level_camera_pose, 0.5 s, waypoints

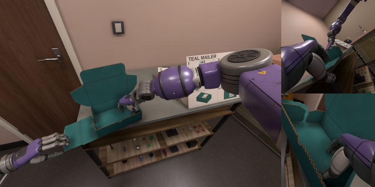R -76 455 375, -1 100 1, -86 -2 51, 62, tips 14 7 124, 20 82 126, 4 85 125, -13 86 122. L -332 465 190, 67 61 42, -52 79 -32, 47, tips 15 -16 125, 21 -78 126, 4 -78 125, -13 -78 122. Base. Head -14 40. Camera 1312, 0 64 77, 100 0 0
R481614344499600501414498551062t500500500i500500500m500500500r500500500 L417616298567561542448579468047t500500500i500500500m500500500r500500500 B500500500 E500500

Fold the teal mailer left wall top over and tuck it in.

R481617344499600501414499551061t501502500i500503500 L427607304565565540445576466047m500501500
